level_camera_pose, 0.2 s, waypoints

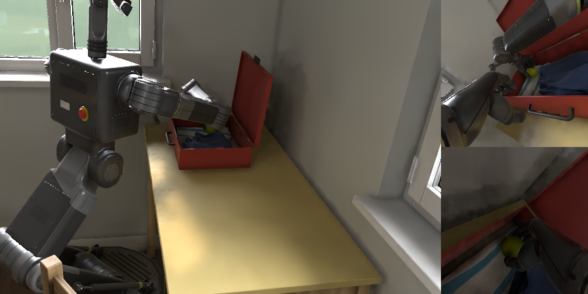R 14 770 1860, 5 100 2, 83 -5 56, 49, tips 15 15 125, 21 79 125, 4 80 125, -13 73 122, -28 75 109. L -183 680 1710, 29 91 31, -61 42 -67, 60, tips 15 -10 124, 21 -84 126, 4 -84 125, -13 -84 122, -28 -87 109. Base. Camera 818, 3 43 90, 100 -8 0
R504692715505600502583495556049t500500500i500500500m500500500r500500500l500500500 L454670677529591531439542433060t500500500i500500500m500500500r500500500l500500500 B500500500

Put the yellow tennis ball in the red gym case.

R504692715505600502583495555034t500509499i500494499m500496499 L454670677529591531439542433059
